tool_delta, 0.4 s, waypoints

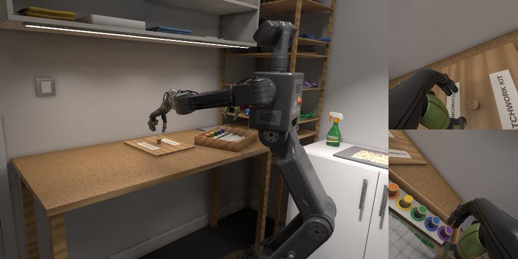R 242 318 1779, -16 98 9, -89 -18 43, 33, tips 15 23 124, 24 71 126, 7 71 126, -10 40 66, -21 39 60. L -193 353 1551, 0 100 0, 91 0 -42, 48, tips 15 -14 124, 24 -76 125, 6 -78 125, -10 -40 66, -21 -39 59. Base. Camera 453, 1 22 98, 100 -3 0

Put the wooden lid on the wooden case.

R533451483500505478501t500500500i500500500m500500500r500500500l500500500 L513494534501500500495t501497500i500500500m500502500r500500500l500500500 B500500500
